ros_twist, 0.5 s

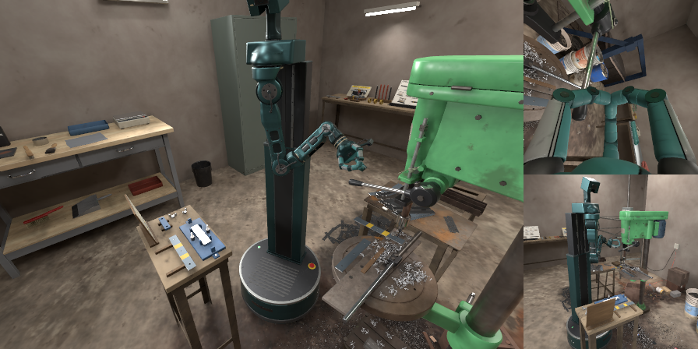R 135 388 1099, 85 50 -15, 48 -63 61, 0, tips 0 -8 138, 6 4 137, -7 4 138. Base. Camera 981 446 1503, -77 -43 -47, -47 88 -4

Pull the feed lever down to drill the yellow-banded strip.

twist: {linear: {x: 0.024, y: -0.010, z: -0.068}, angular: {x: 0.16, y: 0.19, z: -0.19}}
gripper: {position: 0.000}
thumb: {thumb_x: 0.000, thumb_y: 0.000, thumb_z: 0.000}
index: {index_x: 0.000, index_y: 0.000, index_z: 0.000}
middle: {middle_x: 0.000, middle_y: 0.000, middle_z: 0.000}
cmd_vel: {linear: {x: 0.000, y: 0.000}, angular: {z: 0.000}}
